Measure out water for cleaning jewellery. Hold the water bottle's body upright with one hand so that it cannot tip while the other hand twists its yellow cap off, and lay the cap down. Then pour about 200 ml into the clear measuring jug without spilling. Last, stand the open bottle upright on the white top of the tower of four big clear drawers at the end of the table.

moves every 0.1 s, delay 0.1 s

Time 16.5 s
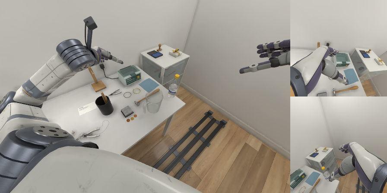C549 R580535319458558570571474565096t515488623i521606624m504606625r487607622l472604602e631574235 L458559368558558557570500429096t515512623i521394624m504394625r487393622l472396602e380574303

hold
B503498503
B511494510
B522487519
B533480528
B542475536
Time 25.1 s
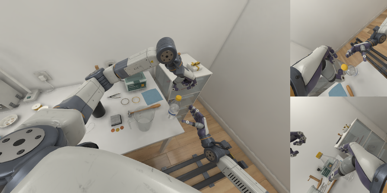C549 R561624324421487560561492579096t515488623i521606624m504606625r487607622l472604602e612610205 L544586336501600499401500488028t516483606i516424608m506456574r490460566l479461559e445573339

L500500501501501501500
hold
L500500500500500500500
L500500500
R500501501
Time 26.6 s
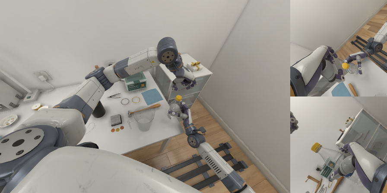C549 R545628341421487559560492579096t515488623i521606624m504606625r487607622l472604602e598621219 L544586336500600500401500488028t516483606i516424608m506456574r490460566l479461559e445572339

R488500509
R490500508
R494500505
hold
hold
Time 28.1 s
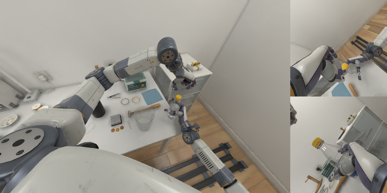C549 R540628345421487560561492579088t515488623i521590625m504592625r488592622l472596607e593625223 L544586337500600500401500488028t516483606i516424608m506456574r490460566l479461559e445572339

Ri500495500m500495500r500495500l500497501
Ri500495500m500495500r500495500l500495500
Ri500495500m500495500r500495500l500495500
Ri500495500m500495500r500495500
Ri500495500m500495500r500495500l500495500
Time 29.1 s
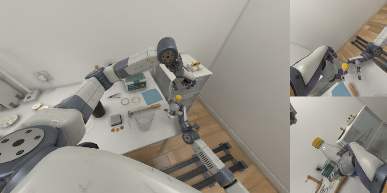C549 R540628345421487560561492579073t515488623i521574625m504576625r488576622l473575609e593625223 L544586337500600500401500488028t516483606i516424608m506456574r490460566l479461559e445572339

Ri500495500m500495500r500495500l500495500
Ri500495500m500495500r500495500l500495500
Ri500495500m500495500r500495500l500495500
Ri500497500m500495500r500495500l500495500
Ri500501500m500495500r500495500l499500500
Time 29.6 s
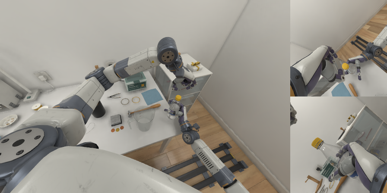C549 R540628345421487560561492579066t515487623i521567626m504568625r488568622l473568609e593625223 L544586336500600500401500488028t516483606i516424608m506456574r490460566l479461559e445572339

Ri500501500m500495500r500495500l500501500
Rm500495500r500495500
Rm500495500r500495500
Rm500495500r500495500
Rm500495500r500495500
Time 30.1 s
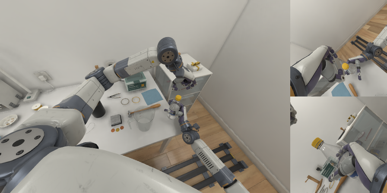C549 R540628345421487559561492579063t515487623i521568626m504560625r488560622l473568609e593625223 L544586337500600500401500488028t516483606i516424608m506456574r490460566l479461559e445572339

Rm500495500r500495500
Rm500495500r500495500
Rm500495500r500495500
Rt500514504i500495499m500498499r500501500
Rt500534505i500485496m500495497l500499500
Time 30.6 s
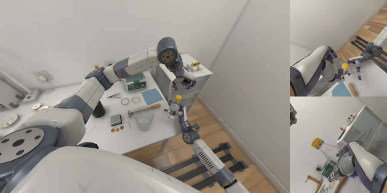C549 R540628345421487560561492579056t515489623i521567625m504553625r488555622l472568609e593625223 L544586336500600500401500488028t516483606i516424608m506456574r490460566l479461559e445572339

Rt501551501i499477492m500490494r500500499l500497500
Rt501550496i499475490m501488493r501495497l500496499
Rt501543495i499478492m501490494r501493497
Rt500536494i500480493r501493497l501496499
Rl501497500
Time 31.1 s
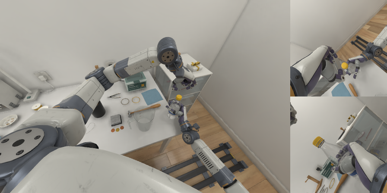C549 R540628345421487560561492579027t517514627i520562623m505551623r488553620l472566608e593625223 L544586337500600500401500488028t516483606i516424608m506456574r490460566l479461559e445572339

hold
hold
Ri500482494m501493496r500496499l501497500 L501508502
R500500499 L503516504
R500500499501500500500 L504522507
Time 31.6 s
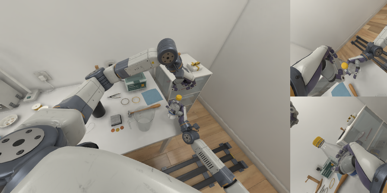C549 R540628345421487559561492579027t517515626i521562623m504550622r488553620l472566609e593625223 L544588337500600500401500488028t516483606i516424608m506456574r490460566l479461559e445573339

R499500499t498533495m500493498r500498499 L505524507
R500500499501500499500 L504525506
R500500499 L503523504
L501520503
R500500500t497534494i499483495m501493496r501497499 L501516501
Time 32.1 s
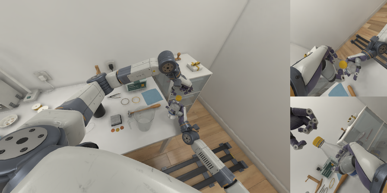C549 R540628345421487559561490579027t517514626i521562623m504551624r487553620l472566609e593624223 L546601340500600500401500488028t516483606i516424608m506456574r490460566l479461559e444579337

L500513500
L500511500e497502499
L500507500e497499500
hold
hold
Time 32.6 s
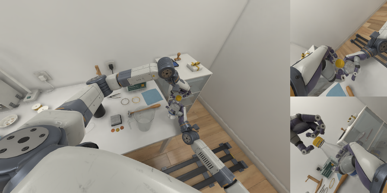C549 R540628345421487559561490579027t517515626i520562623m504551623r488553620l472566609e593624223 L546606340500600500401500488028t516483606i516424608m506456574r490460566l479461559e443580337

hold
Rt496533494m501494498 L499500499
Lt500495500i500505500
hold
Li501505500
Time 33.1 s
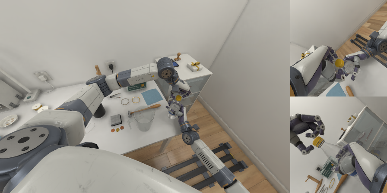C549 R540628345421487559561490579027t516515626i520562623m505551624r488553620l472566609e593624223 L546606340500600500401500488022t516479606i517427608m506456574r490460566l479461559e443580337

Lt501498500i501505500
Li501505500
Lt500499500i500505500
Lt500497500i499500500
Ri500484495m500493496 Lt501496500
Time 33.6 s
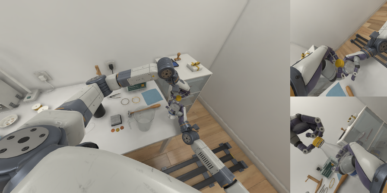C549 R539628345421487559561490579027t516515626i520562623m505551624r488553620l473566609e593624223 L546606340500600500401500488017t517476607i517432608m506456574r490460566l479461559e443580337

Lt500495498i501507497
Lt502484493i504519490m500500497r500500498l500500498
Rt497533494m500494497 Lt503474487i506527483r500500497
Lt503470484i506528480m500500497l501500497
L500501499t503469484i506529480m500500497r500500497
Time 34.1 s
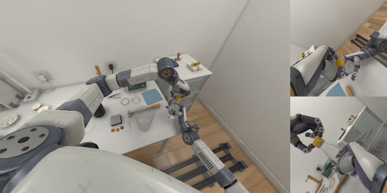C549 R540628345421487559561490579027t516515626i521562623m504551624r488553620l473566609e593624223 L546606340500600500401500488015t518475606i518433608m506456571r490460564l479461558e443580337

L500503499t503469483m500500497r500500497l501499498
L500506500m500500497r500500497l500500498
L500510500i507530479m500500497r500500497l500500498
L500512500
Rt497533494i500485496m501495498r500498500 Lt504471484i507531479m500500497r499499497l500499498
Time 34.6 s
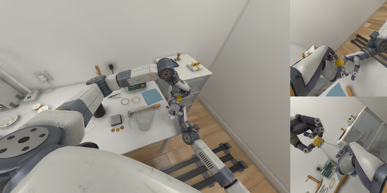C548 R540628345420487559560490579026t516516626i521562623m504551624r488553620l472566609e594624224 L546606340501600501401501488014t517473606i517432607m506456566r491460559l479460554e443581337

hold
hold
Rr500499500l502496499 L500512500499497501500i507531480m500499498r500499499l500499498
L500511500499495501500
R499500501501500500500 L500511500499494501500
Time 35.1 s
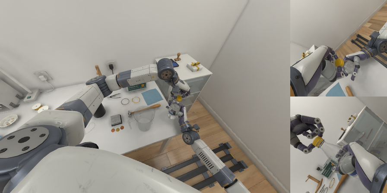C548 R540628345420487559560491579027t516516626i521563623m505551624r488555622l473565608e594624224 L546606340501600500401501485015t516473605i517432607m506455563r490459557l478459551e443581337

Rr500499500l501498500 L500511501499493501500r500498499
L500511501499493501500
L500511500500493501500
L500511500500494501500
L500511501499493501500
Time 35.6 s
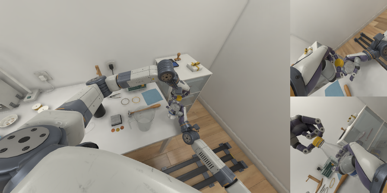C548 R540628345420487559560491579027t516516626i521563623m505551624r488555622l473566609e594624224 L546606340501600501403501476015t514473605i518431607m506455563r490457556l478459551e443581337

L500511501499493501500
Rm500496498r500500499 L500511501499493501500
L500511501499493502500
Rr500498499 L500511501499493502500
Rr501494498 L500511501500493501500
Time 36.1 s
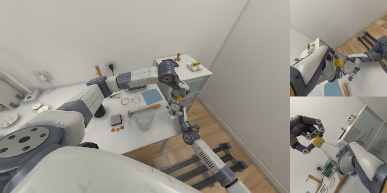C548 R540628345420487558560491580027t516516626i521563624m505552624r488555621l473566609e594624225 L546606340501600500406501465014t512473605i518431607m506455563r490457556l478459551e444582337

L500511501500493501500
Rr500498499 L500511502499492501500
L500511502499492501500
L500511502499492501500
L500511501499492502500
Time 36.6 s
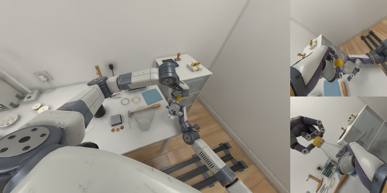C548 R540628345420487558559491580027t516516626i521563624m505552624r487554621l473566609e595623225 L546607340501600500411501455014t511472605i518431607m506455563r490457556l478459551e444582336

L500511501499492502500
L500511502500492501500
L500511502500492501500
L500510501500492501500
L500510501499492501500
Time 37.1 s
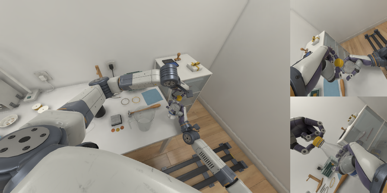C548 R540628345420487558559491580027t516516626i521563624m505552624r487554621l473566609e595623225 L546607340501600501416501445014t510472604i518431607m506455563r490457556l478459551e446582336

L500510501499492501500
L500510501499492501500
L500510501500492501500
L500510501500492501500
L500510502500493501500
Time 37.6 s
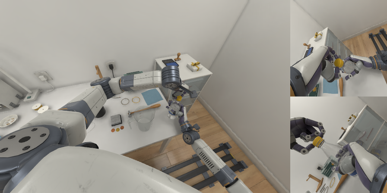C548 R540628345420487558559491580027t516516626i521563624m505552624r487554621l473566609e595623225 L546607340501600500422501438013t508472604i519431607m506455563r490457556l478459551e447583336

L500510502499494501500
hold
hold
L500510502500496501500
L499510502500493501500
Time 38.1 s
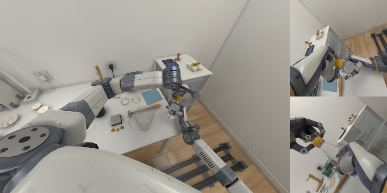C548 R540628345419487558559491580027t516516626i521563624m505552624r487554621l473566609e595623225 L546607340501600500425501434013t507472604i519431607m506455563r490457556l478459551e449583336

L500510501500492501500
L500510501499492501500
L500510501499492501500
L499510502500491500500
L499510502500491501500
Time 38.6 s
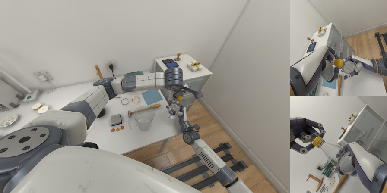C548 R540628345419487558559491580027t516516626i521563624m505552624r487554621l473566609e595623225 L546607339501600500431500427013t505471604i519431607m506455563r490457556l478459551e450583336

L499510502499491501500
L499510502499491501500
L499510502500491501500
L499510502500491501500
L499510502499492501500
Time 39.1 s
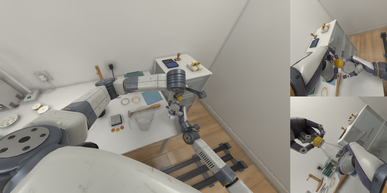C548 R540628345419487558559491580027t516516626i521563624m505552624r487554621l473566609e595623225 L546607339500600501440501420012t503471604i519432607m506455563r490457556l478459551e453583336

L499510502499492501500
Rt498533494i499483495m500496499r501499500l500497500 L498510502500491501500t517473486
L498510501500491501500e503498501
L498510502499491501500e502495502
L498510502499491500500e502494502
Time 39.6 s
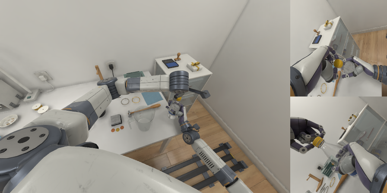C548 R539628345419487557559490580027t516516626i521563624m504552625r488554621l472566609e595623225 L546606339500600501449501414011t501470604i520432607m506455563r490457556l478459551e455582336

L498510502499491500500e503495501
L498510502500491501500e503497501
L498510502500492501500e504497501
Rt502534494i499479492m501490493r500496498l500498500 L499510501499494500500e502499500
Rt503534495i499485494m500491494r500494497 Lt510486494i503517493
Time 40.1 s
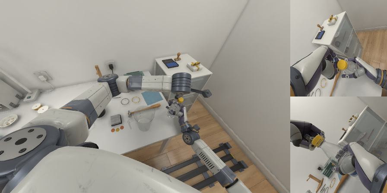C549 R539627344420486558560488579025t515515626i521559623m505551624r488555621l473568609e594623224 L546608340500600501460501408000t511455598i521449598m506455563r490457556l478459551e456579337

Ri499486495m500493496r500495498 Li503515496
Ri500488496m500496498r500497499 Lt510487493i503515495
Lt510485489i503516491
L499504496500501501500t509489492i503513493m500500501r500500501l500500501
L496500497t506503502i499497502m500501505r500502503l501502502e496493503
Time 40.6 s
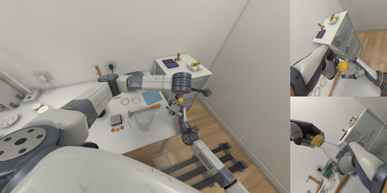C548 R539627344421486559561487578024t516515626i521558622m505549623r488554621l473568609e593624224 L546608341501600500462500408000t512452601i521453601m506455563r490457556l478459551e456578337

L493496499t505523505i496478506m500501510r500501505l501502505e493486505
L492491500t505529506i496472506m500500506r500502505l501502507e494484505
L494487501501502500500t504525504m500500503e494487504
Ri500484495r501496498l499496500 L497485501500506500500t501514501m500500504r500500502
L500486500500514500500t500504500r500500502l500500502
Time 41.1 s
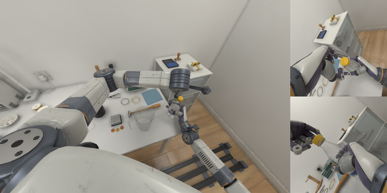C549 R540628345420487559560489579024t518516626i521560622m505550623r488554621l473568609e593624224 L543604340500600500459500409025t516481607i516425608m506456571r490460562l479461558e453573339

L502490500500524500500r500500502
Rt499533494m500495498r500497499 L503494500500533500500r500500502
L504497499500540500500r500500502
L505499499500541499500
L506500499499541499500e486502499
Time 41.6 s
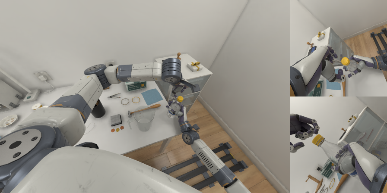C549 R540628345420487559560489579024t519517626i522560622m504550623r488554620l473568609e594624224 L544600340499600500418499442027t516483607i516424608m506456575r490459565l479461560e445569340

L505501499499535499500
Rt497533495m500495498l499495499 L504501499500528499500
L502501500500518499500
L501502500
hold
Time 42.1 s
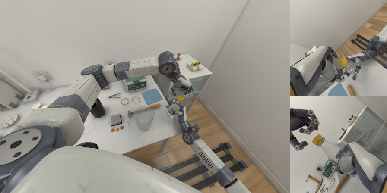C549 R539627345420487559560489579025t518516627i522561623m504551623r488554620l473567609e593624224 L546600340500600500401500488027t516483607i516424608m506456575r490459566l479461560e442569340

hold
L500501500
hold
hold
R500501500499500500500t497534494m500496498l499497500 L500500501
R499501501498500500500 L499500502
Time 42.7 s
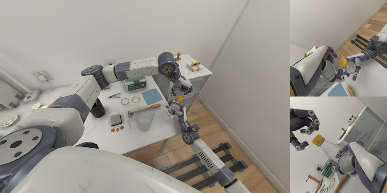C549 R539628345420487559560489579025t518516627i522561623m504551623r488554620l473567609e593624224 L546600340500600500401500488027t516483607i516424608m506456575r490459566l479461560e441569340

R499502502497500499500 L499501503
R499502503496501498500 L499502504
R499503503496501498500 L499504504
R498503503496500498500 L499505504
R499503503496500499500 L499504504
